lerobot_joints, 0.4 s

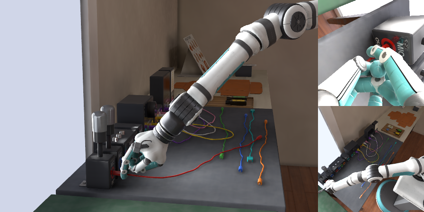R joints -42 88 40 125 -32 -23, 741 462 38, 64 -1 -77, 23 -95 20, 20, tips 0 22 117, 5 -6 147, 0 10 148, 18 -12 97, 23 8 75. Torso joints 813. Base. Camera 408 1729 519, 18 -96 -21, -98 -19 0
{"j1.pos": -41.6, "j2.pos": 88.3, "j3.pos": 40.0, "j4.pos": 125.2, "j5.pos": -32.1, "j6.pos": -23.2, "grip.pos": 13, "thumb_x.pos": 0.0, "thumb_y.pos": 22.3, "thumb_z.pos": 117.1, "index_x.pos": 5.2, "index_y.pos": -5.9, "index_z.pos": 147.3, "middle_x.pos": -0.3, "middle_y.pos": 9.9, "middle_z.pos": 147.8, "ring_x.pos": 18.5, "ring_y.pos": -12.3, "ring_z.pos": 96.8, "little_x.pos": 23.0, "little_y.pos": 7.7, "little_z.pos": 74.8, "t1.pos": 812.5, "forward.pos": 0.0, "left.pos": 0.0, "turn_left.pos": 0.0}

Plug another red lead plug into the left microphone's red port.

{"j1.pos": -41.0, "j2.pos": 90.3, "j3.pos": 36.0, "j4.pos": 128.0, "j5.pos": -32.6, "j6.pos": -26.6, "grip.pos": 15, "thumb_x.pos": 0.0, "thumb_y.pos": 33.6, "thumb_z.pos": 95.7, "index_x.pos": 2.4, "index_y.pos": 2.5, "index_z.pos": 144.8, "middle_x.pos": 5.8, "middle_y.pos": -1.1, "middle_z.pos": 145.8, "ring_x.pos": 12.6, "ring_y.pos": -17.3, "ring_z.pos": 93.6, "little_x.pos": 20.3, "little_y.pos": 6.7, "little_z.pos": 93.5, "t1.pos": 812.4, "forward.pos": 0.0, "left.pos": 0.0, "turn_left.pos": 0.0}
